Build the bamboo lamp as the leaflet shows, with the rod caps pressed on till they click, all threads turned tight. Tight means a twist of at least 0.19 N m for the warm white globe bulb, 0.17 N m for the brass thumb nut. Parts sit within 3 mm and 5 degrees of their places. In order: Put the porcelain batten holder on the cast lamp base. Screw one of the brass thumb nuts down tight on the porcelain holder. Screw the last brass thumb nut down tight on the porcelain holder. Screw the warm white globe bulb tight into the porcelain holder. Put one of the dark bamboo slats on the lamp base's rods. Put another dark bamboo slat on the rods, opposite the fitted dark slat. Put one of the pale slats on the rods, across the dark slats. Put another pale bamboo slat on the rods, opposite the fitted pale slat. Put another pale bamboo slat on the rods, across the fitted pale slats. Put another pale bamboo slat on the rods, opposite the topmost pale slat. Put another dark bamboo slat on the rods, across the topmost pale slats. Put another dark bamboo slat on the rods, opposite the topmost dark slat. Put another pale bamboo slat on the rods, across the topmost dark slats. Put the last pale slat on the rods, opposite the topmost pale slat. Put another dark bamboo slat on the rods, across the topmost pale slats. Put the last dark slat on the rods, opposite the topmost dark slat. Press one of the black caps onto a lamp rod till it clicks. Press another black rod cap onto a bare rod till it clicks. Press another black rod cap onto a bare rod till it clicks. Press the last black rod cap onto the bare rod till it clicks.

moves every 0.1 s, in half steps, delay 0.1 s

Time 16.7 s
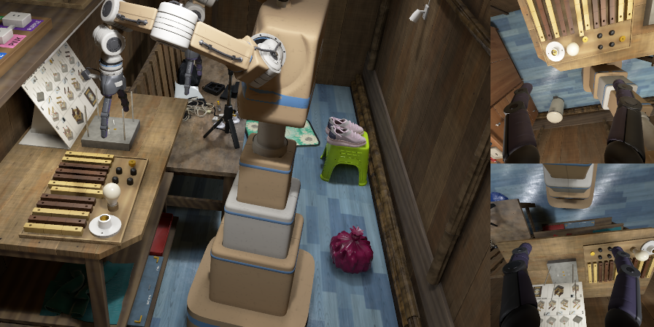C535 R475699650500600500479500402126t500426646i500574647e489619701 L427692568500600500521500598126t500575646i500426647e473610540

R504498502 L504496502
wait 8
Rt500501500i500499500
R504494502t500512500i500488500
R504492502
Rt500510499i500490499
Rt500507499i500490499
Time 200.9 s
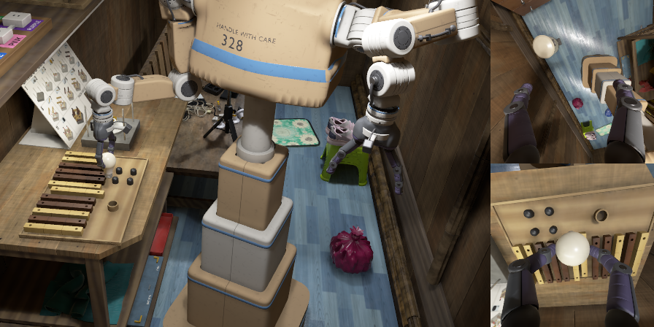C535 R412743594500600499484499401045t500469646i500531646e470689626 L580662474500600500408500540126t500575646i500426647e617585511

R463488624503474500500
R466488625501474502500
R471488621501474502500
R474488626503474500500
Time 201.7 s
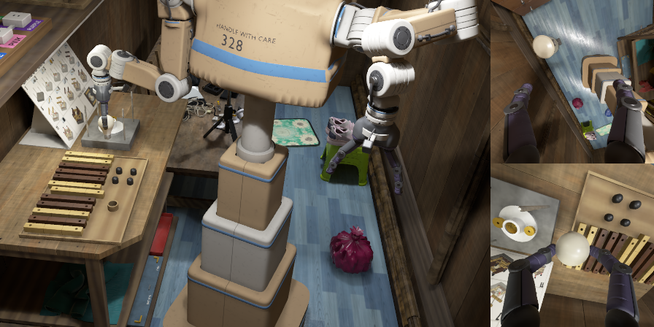C535 R400739646501600499522498403045t500469646i500531646e462689621 L580662474500600500408500540126t500575646i500426647e617585511

R481492622501476502500
R483496610501478502500
R486500588503482500500
R490502561503486500500
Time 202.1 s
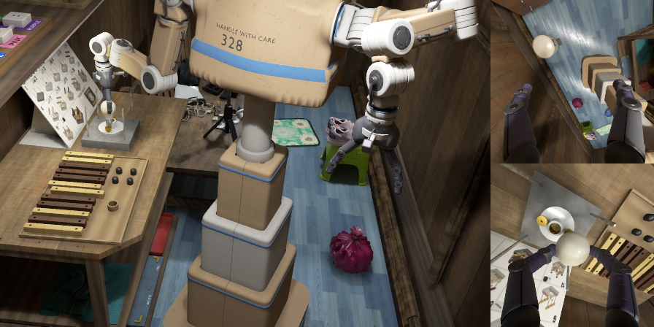C535 R397739670500600498538498408045t500469646i500531646e450688630 L580662474500600500408500540126t500575646i500426647e617585511

R495502541
R497500524501496502500
R499500516
hold
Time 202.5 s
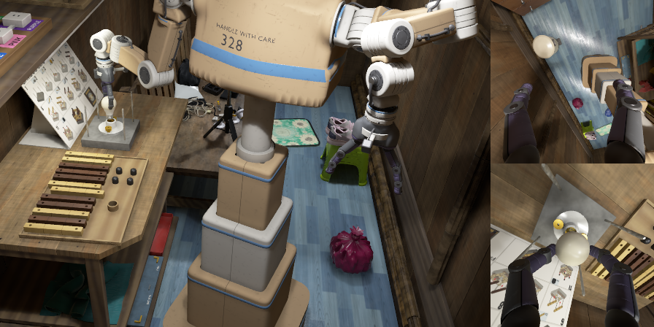C535 R395740678500600499543499410045t500469646i500531646e446687636 L580662474500600500408500540126t500575646i500426647e617585511

hold
hold
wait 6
R501500502500498500500
R503504500
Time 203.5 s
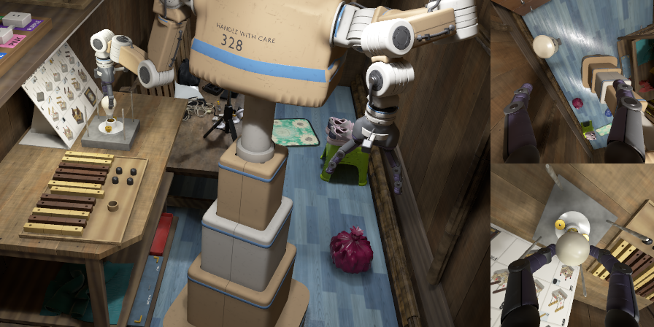C535 R395740678500600499543499410045t500469646i500531646e446687637 L580662474500600500408500540126t500575646i500426647e617585511

R504508502
R504510502
R501510502
R500508500
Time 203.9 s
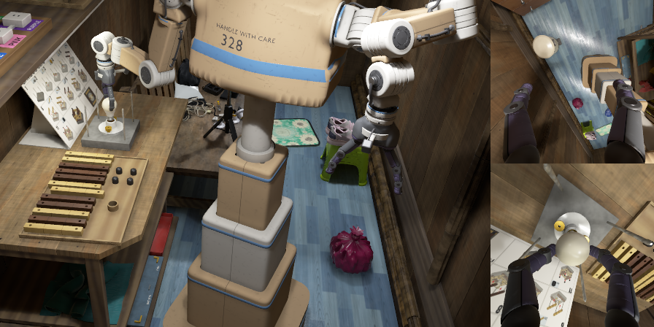C535 R396742678500600499544499410045t500469646i500531646e447687637 L580662474500600500408500540126t500575646i500426647e617585511

R501506502
R501508502
R501508502
R501508502
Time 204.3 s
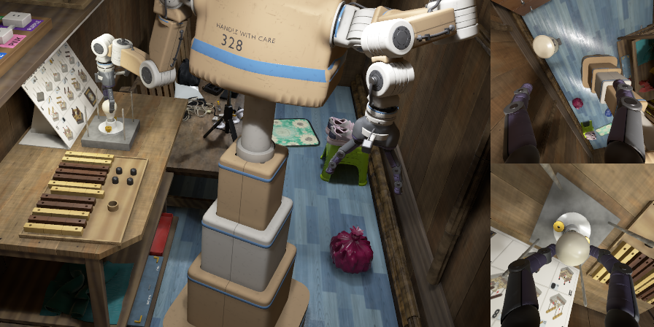C535 R396744678500600499544499410045t500469646i500531646e448687637 L580662474500600500408500540126t500575646i500426647e617585511

R501508502
R501508502
R500508503
R501498502
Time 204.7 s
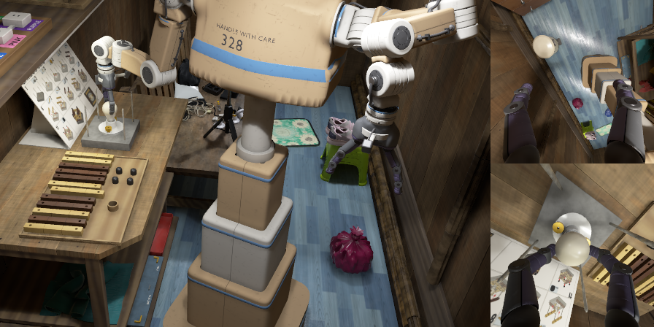C535 R396746678500600499544499410045t500469646i500531646e448687638 L580662474500600500408500540126t500575646i500426647e617585511

hold
hold
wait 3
R500500500
hold
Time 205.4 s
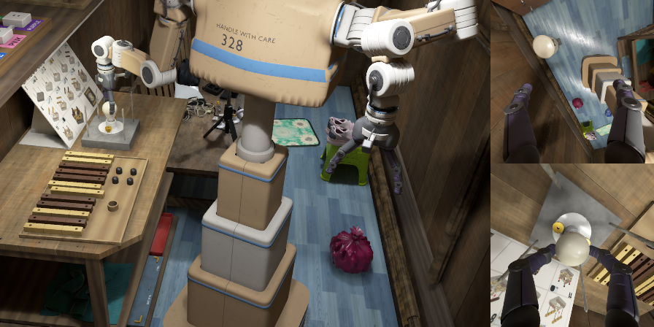C535 R396746678500600499544499410045t500469646i500531646e448687638 L580662474500600500408500540126t500575646i500426647e617585511

R500502500
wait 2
R500500503500544500500
R500500503500586500500
R500502500502604499500
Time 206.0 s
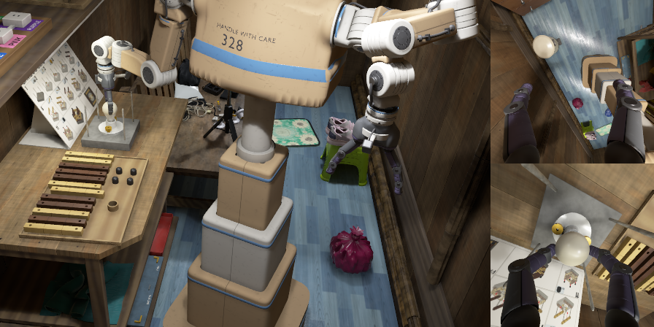C535 R396746678500600499525499403045t500469646i500531646e448687638 L580662474500600500408500540126t500575646i500426647e617585511

R500500500500604497500
R500500500499606498500
R500500500500606500500
R500500500500604500500
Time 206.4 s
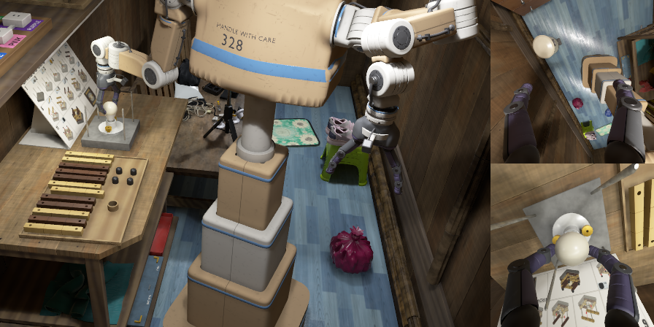C535 R396746678500600499451499413045t500468646i500530646e449687638 L580662474500600500408500540126t500575646i500426647e617585511

R500500500500606500500i500476494
R500500500502604499500
R499500498500604497500
R499500498499606498500
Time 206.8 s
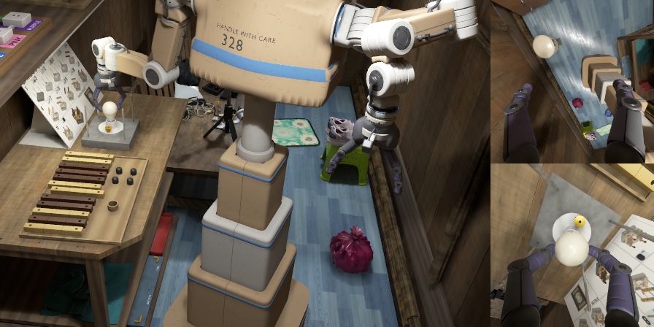C535 R396746678500600500404500471045t500468646i500530646e450687639 L580662474500600500408500540126t500575646i500426647e617585511

R499500498499606498500
R499500498500604500500
R499498498500604500500
R498498497499606498500
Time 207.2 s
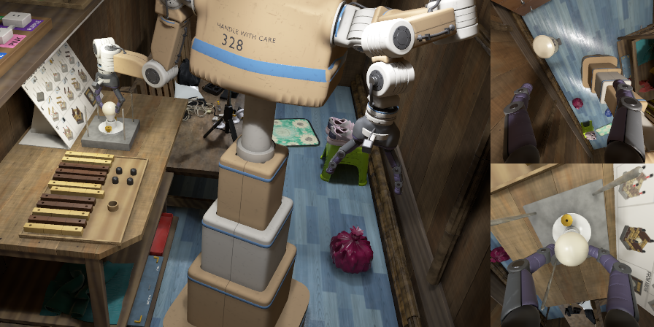C535 R396746679500600500411500545045t500468646i500530646e449687641 L580662474500600500408500540126t500575646i500426647e617585511

R498500497499608498500
R496498498499604498500
R496498498499606498500
R496498498497606500500
